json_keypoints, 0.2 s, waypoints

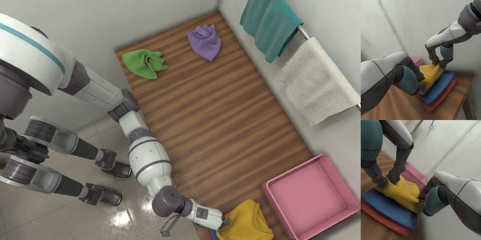R 784 -123 91, 43 21 -88, 62 63 46, 4, tips 19 41 154, 30 64 155, 5 66 156. L 691 -42 94, 48 -10 -87, -87 -17 -46, 1, tips 23 -43 153, 31 -65 156, 6 -63 155. Base. Camera 535 -27 1148, -10 31 -94, 95 30 0
{"right": {"points": [732.1, -148.6, 196.4, 776.6, -130.3, 85.8, 791.4, -115.3, 96.8], "thumb": [19.4, 40.8, 153.6], "index": [29.5, 64.0, 155.2], "middle": [5.2, 65.8, 155.9]}, "left": {"points": [633.2, -29.9, 198.1, 682.1, -44.1, 89.0, 700.2, -40.6, 98.6], "thumb": [23.2, -42.5, 153.5], "index": [30.6, -64.6, 155.5], "middle": [6.1, -62.8, 155.1]}, "base": [0.0, 0.0, 0.000]}

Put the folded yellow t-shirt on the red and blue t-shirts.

{"right": {"points": [730.3, -152.0, 192.9, 776.6, -131.4, 83.6, 789.0, -118.9, 93.1], "thumb": [25.0, 76.8, 139.5], "index": [28.3, 40.6, 144.1], "middle": [6.6, 52.5, 148.7]}, "left": {"points": [629.0, -33.9, 195.0, 679.2, -46.0, 86.1, 696.4, -42.4, 95.5], "thumb": [25.6, -76.5, 139.5], "index": [28.8, -39.8, 144.2], "middle": [6.9, -50.6, 148.5]}, "base": [-0.1, 0.1, 0.000]}
